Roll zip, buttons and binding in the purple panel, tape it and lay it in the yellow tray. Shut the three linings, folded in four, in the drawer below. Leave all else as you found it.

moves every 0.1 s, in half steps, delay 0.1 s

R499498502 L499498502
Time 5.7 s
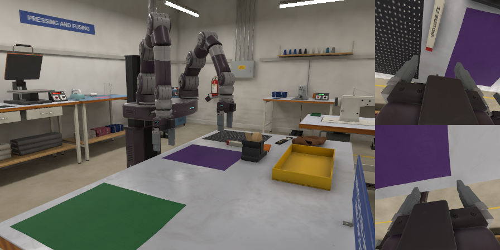C511 R477576518500600499449500414094e472451530 L546565555501600500449500414094e526456600

E509499
E532496
E564493
E597489
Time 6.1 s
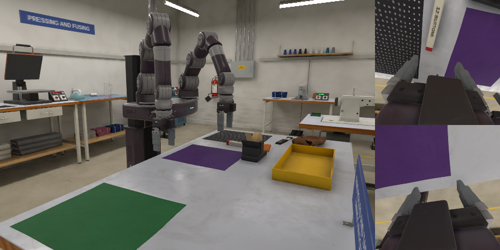C511 R477576517500600500449500414094e472451530 L546565555501600500449500414094e526457600

E622486
E637484
E638484
E625485
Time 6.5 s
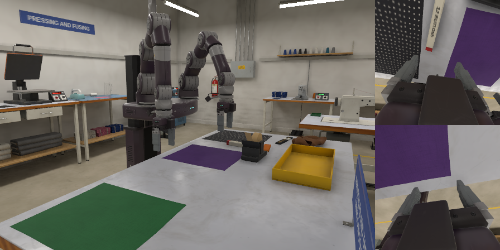C511 R477576517500600499449500414094e472451530 L546565555501600500449500414094e526457600

E599488
E564492
hold
hold
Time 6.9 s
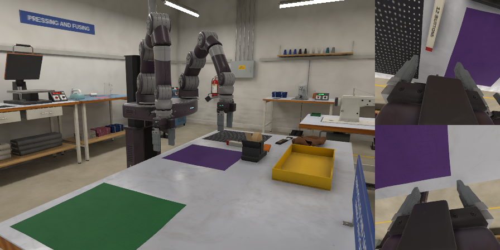C511 R477576517500600499449500414094e472451530 L546565555501600500449500414094e526457600

hold
hold
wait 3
L501498506
L503498510 B501499498
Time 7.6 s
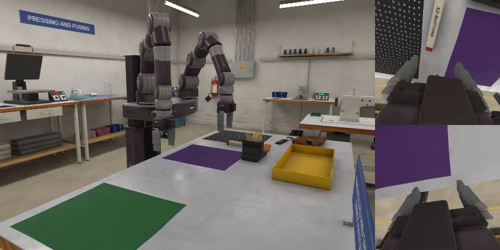C511 R477576517500600499449500414094e472451530 L546565555501600500449500414094e526457600

L503498514500498500500 B501497495
L506500517500496500500 B502496493
L507498523500496500500 B503496491
L509498527500496500500 B503495489
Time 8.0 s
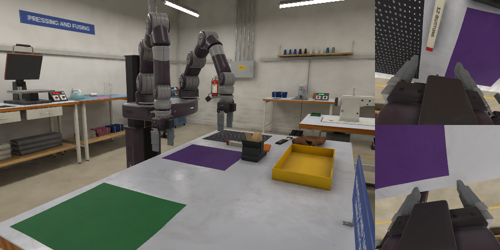C511 R475576516500600499448500415094e470451529 L546565556501600500449500414094e526456599

L510498533500494500500 B503493487
L511498537500494500500 B504492485
R498498502 L512498539500494500500 B505492484
L517500542500492500500 B505491482
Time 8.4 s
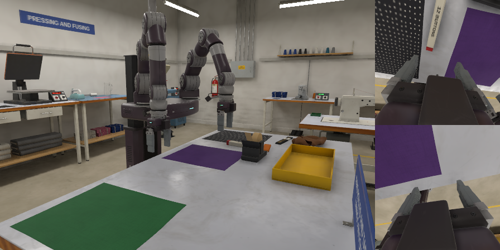C511 R471576513500600499445500417094e467451525 L546565556500600500449500414094e527453597

L518500548500492500500 B505490481
L518498552500492498500 B506490479
L516498552502492498500 B506490478
L518498553502490500500 B506489478
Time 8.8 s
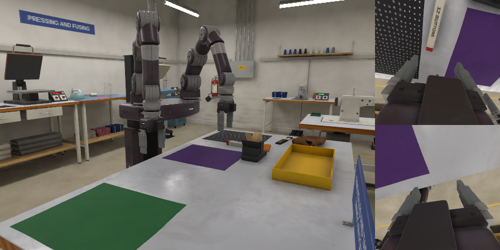C511 R465576508500600500440500420094e461451521 L546565556501600499449500414094e528451594

L519498555500490500500 B506488478
L520498555500490500500 B507488477
L519498555500490500500 B507488476
L521498557502492499500 B507488476
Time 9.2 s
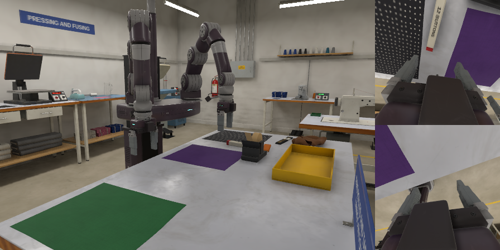C511 R457576502500600499434500425094e454451515 L546565556501600499449500414094e529448589

L520498557502492499500 B506488477
L518498555500490500500 B506488477
L517500554500490500500 B506489478
L517500551502492499500 B506489478
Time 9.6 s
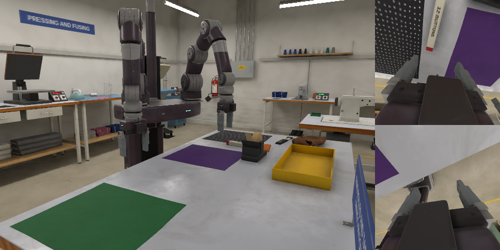C511 R448576497500600499429500429094e446451510 L546564556500600499449500414094e529445585

L519500548502492499500 B506490479
L517498547500492500500 B506490481
L516498543499494498500 B505491482
L513498540501494497500 B504492484
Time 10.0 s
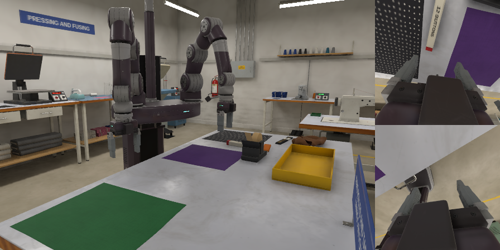C511 R440576493500600500425500434094e439451507 L546565555500600499449500414094e529444581

L512498536502494499500 B504493485
L511498532500494500500 B504493487
L509500527500496500500 B503494489
L506500521500496500500 B502495491
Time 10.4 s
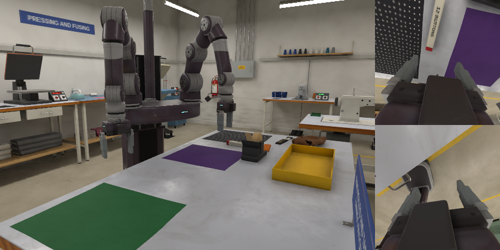C511 R434576491500600499422500438094e433451504 L546564555501600499449500414094e529443578

L506498517 B502497493
L505498513 B502498495
hold
L502500504
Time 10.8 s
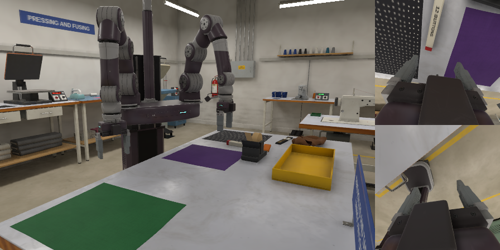C511 R431576490500600499420500439094e430451503 L546564555501600499448500414094e529442577

hold
L499498503500498500500
hold
hold
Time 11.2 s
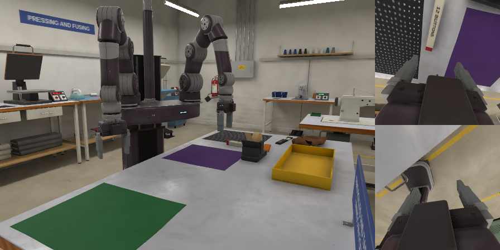C511 R431576490500600499420500439094e430451503 L546565555501600500449500414094e529442577

L513496500500486500466
L529494496500472500500
L533494494500466500500
L533494494500466500500
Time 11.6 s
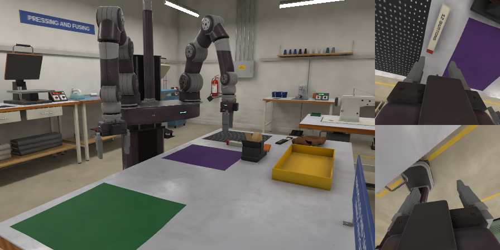C511 R431576490500600499420500440094e430451503 L550564555500600500461500408060e530442577

L533494494500468500500
L533494494500468500500
L531494495500466500500
L533494494499466498500
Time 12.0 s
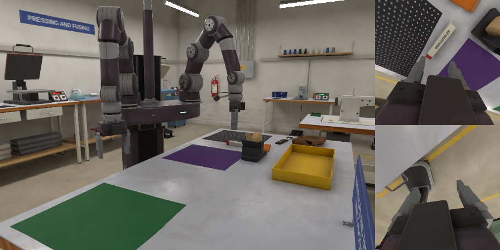C511 R431576490500600499420500440094e430451503 L557563553500600500486500401060e534443577

L533494494499468498500
L533494494500468500500
L531492495500468500500
L533492494500466500500
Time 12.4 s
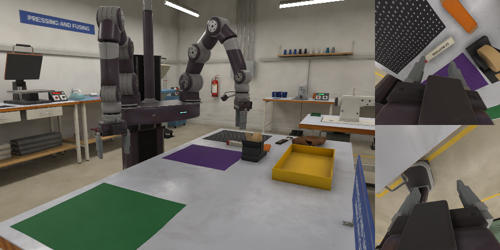C511 R431576490500600499420500440094e430451503 L565562551500600500511500401060e537445577

L534494496500466500500
L533494494500468500500
L533494494499468498500
L531494495499468498500
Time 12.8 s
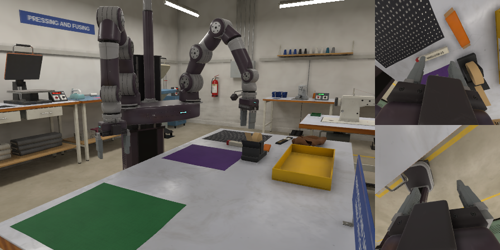C511 R431576490500600499420500439094e430451503 L572561549500600500536500407060e540446577

L531494495500468500500
L533492494500466500500
L533492494500466500500
L533494494500468500500
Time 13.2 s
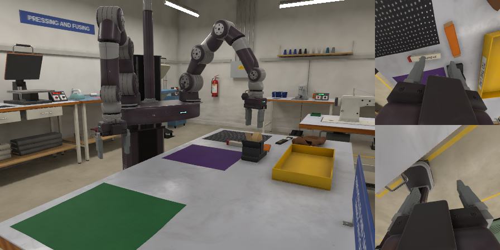C511 R431576490500600499420500440094e430451503 L580559548500600500559500419060e544448576

L531494495500468500500
L533494494499466498500
L533494494499466498500
L533492494500468500500
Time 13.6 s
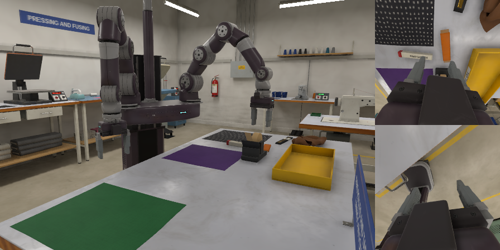C511 R431576490500600499420500440094e430451503 L587558546500600500578500437060e547450576

L533492494500468500500
L529494496502470499500
L517496498502482499500
L504498500499494498500
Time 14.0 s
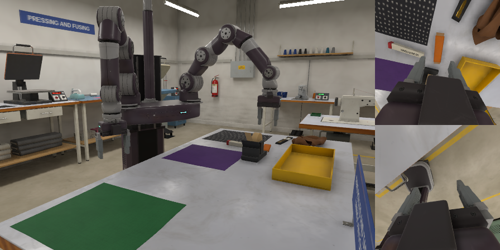C511 R431576490500600499420500440094e430451503 L594557545500600501590501456060e551453575

hold
hold
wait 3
L499496503
hold
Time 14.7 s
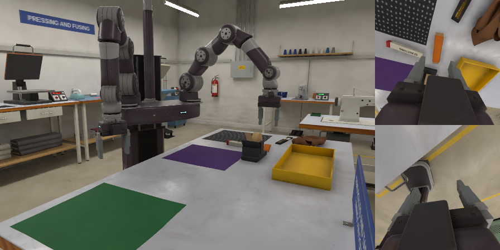C511 R431576490500600499420500439094e430451503 L594557545500600500590500457060e551453575

hold
hold
L497528499500498500490
L498556496500496500500
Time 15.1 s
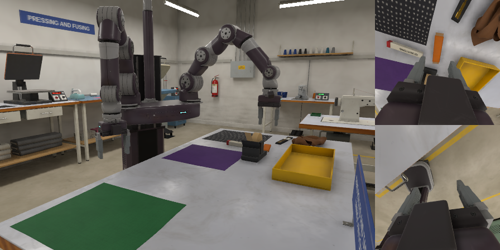C511 R431576490500600499420500439094e430451503 L594558545501600500590499457060e551453575

L498566496500494500500
L496566497500494500500
L496566497500494500500
L498562496
